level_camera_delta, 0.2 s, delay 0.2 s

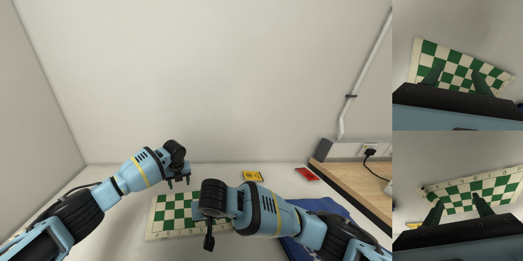R 40 491 298, -1 94 33, -99 3 -11, 69. L -78 490 451, 3 99 14, 97 -6 24, 69. Base. Head 0 25. Camera 1441, 0 42 91, 100 0 0

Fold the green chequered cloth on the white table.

R457527512500499502500 L555531510497516507500 B500500500 E500501
